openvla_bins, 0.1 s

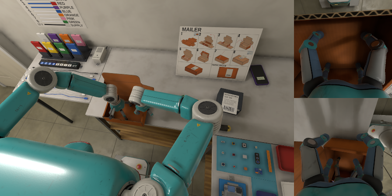R -7 51 892, 14 28 95, -79 62 -6, 88, tips 0 -51 123, 50 0 123, 0 51 123, -51 0 123. L -156 76 988, 12 47 87, -85 50 -15, 110, tips 0 61 123, 64 0 123, 0 -62 123, -63 0 123. Base. Camera 1653, -13 -47 -87

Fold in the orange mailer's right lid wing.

136 127 121 120 120 122 178 128 128 128 128 128 128 128 128 128 128 128 128 128 128 128 128 128 128 192 128 128 128 128 128 128 128 128 128 128 128 128 128 128 128
